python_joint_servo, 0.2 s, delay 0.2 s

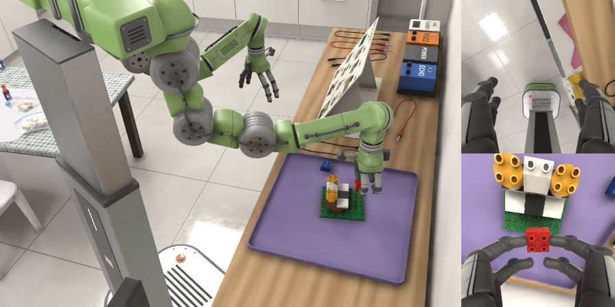R joints 41 7 49 46 136 126 49, 451 -516 68, 1 0 -100, 70 72 1, 27, tips 19 -21 130, 18 22 130, -18 15 128, -18 -15 128. L joints -16 36 -1 78 119 149 -134, 580 51 107, 0 0 -100, 0 -100 0, 126, tips 18 74 147, 18 -74 147, -18 -74 147, -18 74 147. Torso joints 742. Base. Camera -465 -1054 1068, 48 60 -64, 73 -67 -9
right.servo_j([0.714, 0.114, 0.855, 0.801, 2.377, 2.191, 0.857])
right.gripper.move(0.027)
right.move_thumb(0.019, -0.021, 0.130)
right.move_index(0.018, 0.022, 0.130)
right.move_middle(-0.018, 0.015, 0.128)
right.move_ring(-0.018, -0.015, 0.128)
left.servo_j([-0.284, 0.624, -0.018, 1.367, 2.084, 2.593, -2.344])
left.gripper.move(0.126)
left.move_thumb(0.018, 0.074, 0.147)
left.move_index(0.018, -0.074, 0.147)
left.move_middle(-0.018, -0.074, 0.147)
left.move_ring(-0.018, 0.074, 0.147)
torso.move(0.742)
base.move(0.000, 0.000, 0.000)

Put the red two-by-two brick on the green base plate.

right.servo_j([0.741, 0.113, 0.842, 0.823, 2.355, 2.212, 0.990])
right.gripper.move(0.013)
right.move_thumb(0.019, -0.018, 0.129)
right.move_index(0.018, 0.015, 0.128)
left.servo_j([-0.283, 0.624, -0.019, 1.366, 2.085, 2.591, -2.344])
